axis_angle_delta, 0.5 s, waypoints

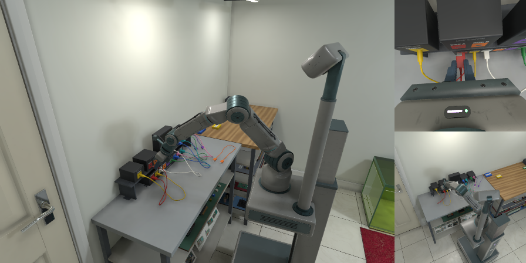R 667 164 133, 50 -3 -87, -7 -100 0, 16. Base. Camera 70 1116 848, 33 -85 -42, -93 -36 0

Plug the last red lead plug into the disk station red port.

position: 0.6 0.0 0.2; rotation: 0.02 -0.40 0.92 0.1; gripper: 0.0
base: 0.0 0.0 0.0
